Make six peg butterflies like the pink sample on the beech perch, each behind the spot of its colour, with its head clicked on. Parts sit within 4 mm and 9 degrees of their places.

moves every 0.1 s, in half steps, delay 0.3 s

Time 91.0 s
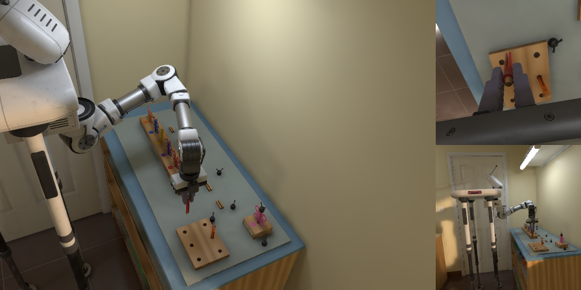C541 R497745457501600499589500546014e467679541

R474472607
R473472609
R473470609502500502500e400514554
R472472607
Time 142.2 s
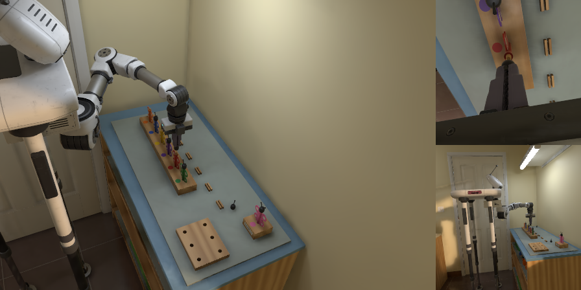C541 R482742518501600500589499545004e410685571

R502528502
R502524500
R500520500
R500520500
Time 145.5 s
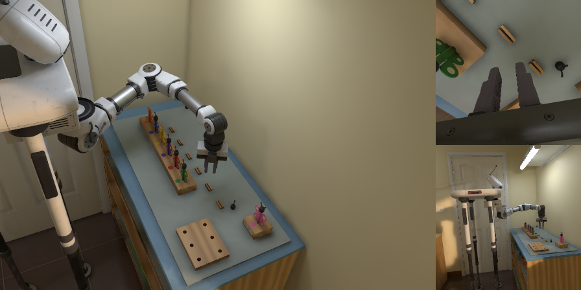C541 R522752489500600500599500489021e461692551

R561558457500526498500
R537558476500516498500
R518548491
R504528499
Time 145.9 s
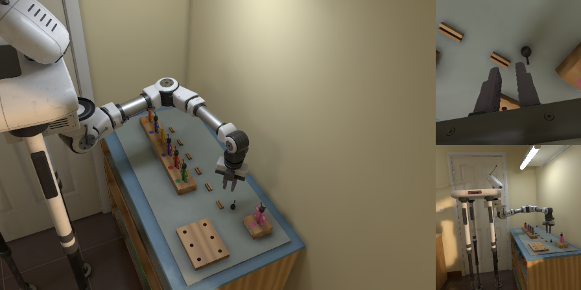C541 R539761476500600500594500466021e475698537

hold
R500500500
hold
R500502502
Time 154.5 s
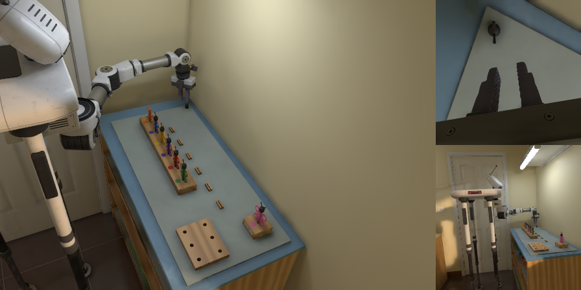C541 R485764629509599494589489456024e414708573

hold
hold
hold
R502512502500502500500
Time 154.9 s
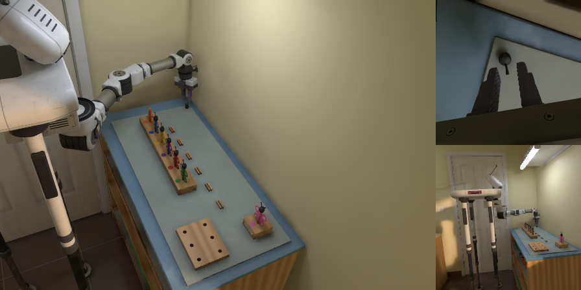C541 R486769635509599494585489449024e419710573

R502524502500504500500
R502534502
R500532502
R500522500
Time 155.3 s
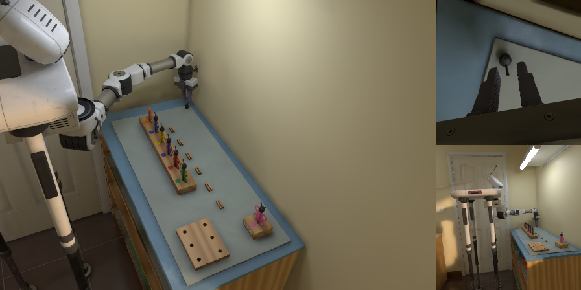C541 R486770636509599495585489448024e420711572

hold
hold
R500500500500500500477
hold
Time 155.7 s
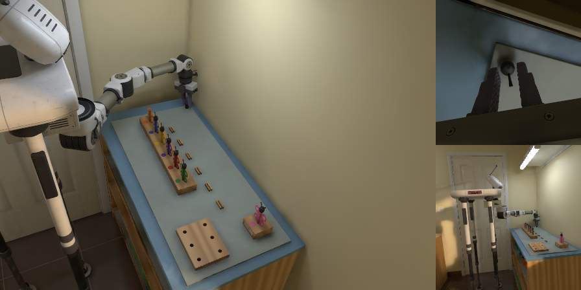C541 R486776636509599494584489447024e420713572

hold
hold
hold
hold
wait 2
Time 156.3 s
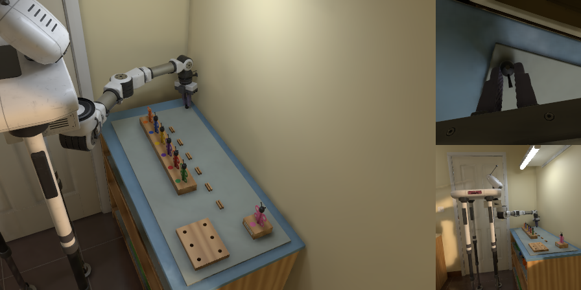C541 R486776636510599495584489447005e420713572

R500498500
R495486495500496500500
R488470488500492500500
R475456473500482502500
R461452458502472502500
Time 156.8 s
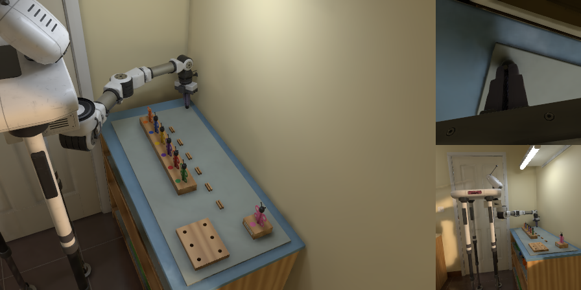C541 R486775635509599495585489448004e419712572

R451452448501464504500
R444454441499460504500
R443454438499460504500
R443456438499460504500
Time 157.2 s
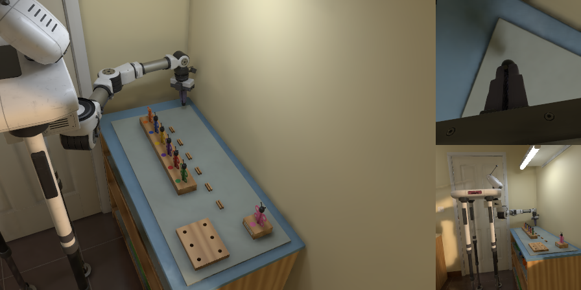C541 R479766628509600498593491464004e403708574

R443454438499460506500e423478485
R443454436497458506500
R443454436497458506500
R443452438499458504500
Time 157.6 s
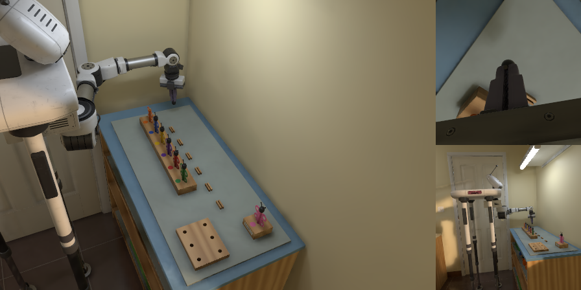C541 R467756615506600500599494491004e385703572

R443454438499458504500
R444456439497460504500
R448460441497462506500
R453468448497466504500
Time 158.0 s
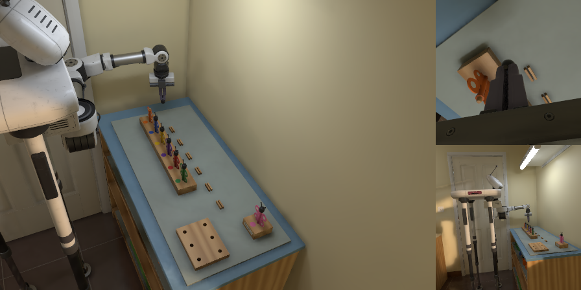C541 R456747602504600501598496521004e371697567

R466490463497476504500
R480508478498486502500
R494514491
R498506498
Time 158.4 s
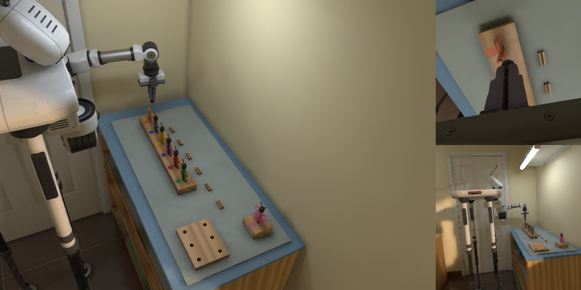C541 R446741592501600501590499543004e362692562

hold
hold
R500510502
R500520500
R500528500
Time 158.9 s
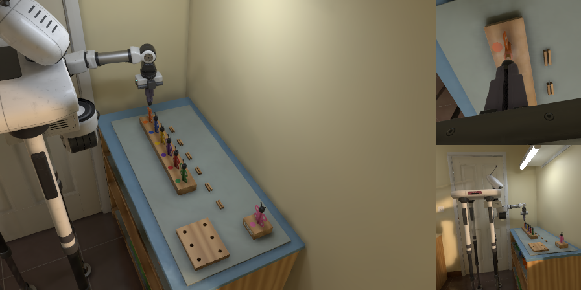C541 R445743590501600500589499545004e361693562

R500528500
R500524500
R500520500
R500518500
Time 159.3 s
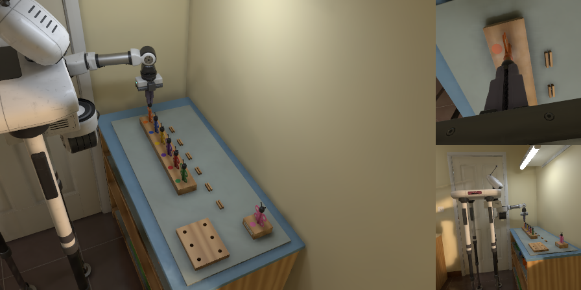C541 R445747591501600500589500545004e360695562

R500522500
R500526500
R500526502
R500526500
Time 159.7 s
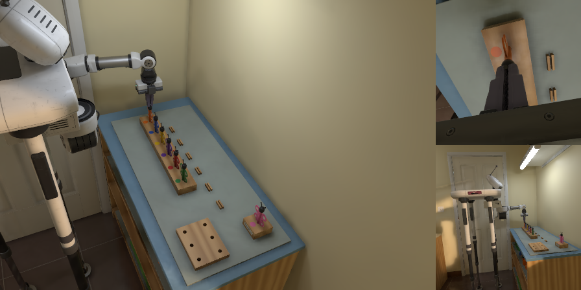C541 R446750590501600500589499545004e360697562

hold
hold
R500514500
R500502500498500502517
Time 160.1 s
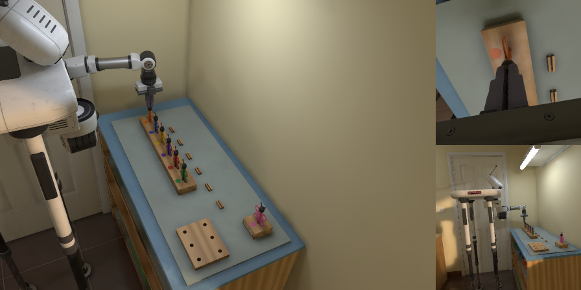C541 R445750591501600501589499545004e360697562

R500500500
hold
hold
hold
hold
